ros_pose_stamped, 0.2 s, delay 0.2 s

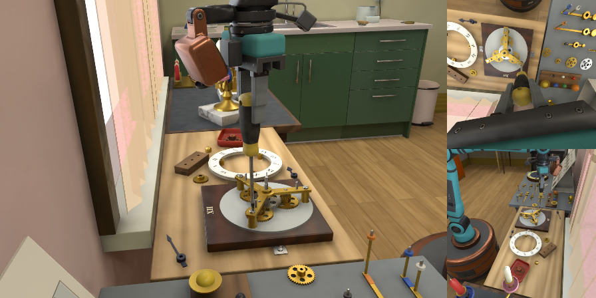R 652 344 240, -1 0 -100, -65 76 0, 31. Camera 548 897 417, 24 -89 -39, -97 -25 -3
pose: {position: {x: 0.6519, y: 0.3436, z: 0.2398}, orientation: {x: 0.347, y: -0.938, z: 0.000, w: 0.003}}
gripper: {position: 0.0309}

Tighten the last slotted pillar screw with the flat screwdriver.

pose: {position: {x: 0.6217, y: 0.3070, z: 0.2659}, orientation: {x: 0.510, y: -0.860, z: -0.002, w: -0.001}}
gripper: {position: 0.0216}
